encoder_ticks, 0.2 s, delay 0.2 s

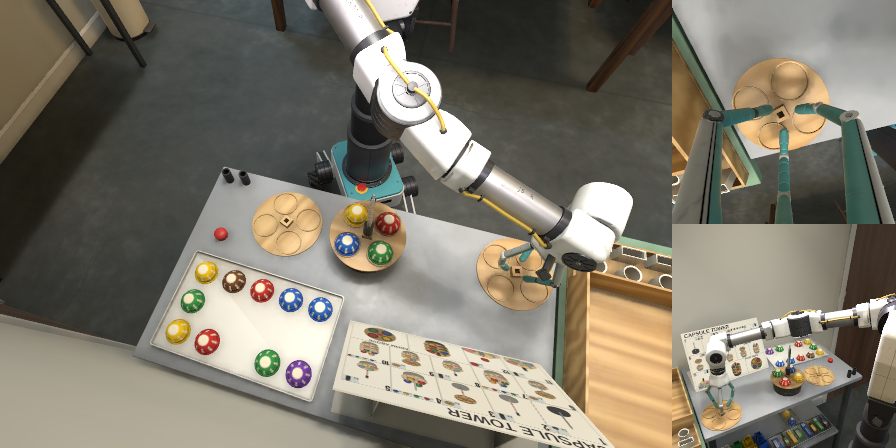R joints 73 -9 -87 32 -105 79 30, 620 142 42, 0 -1 -100, -98 -20 0, 40, tips 0 -26 199, 23 13 199, -23 13 200. Torso joints 419. Base. Camera 764 -328 879, -40 10 -91, 27 96 -1
2876,1950,1063,2413,853,2942,2395,40,0,-26,199,23,13,199,-23,13,200,419,0,0,2048

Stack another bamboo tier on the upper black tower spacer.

2857,1950,1061,2397,850,2919,2386,40,0,-26,199,22,13,199,-23,13,200,419,0,0,2048
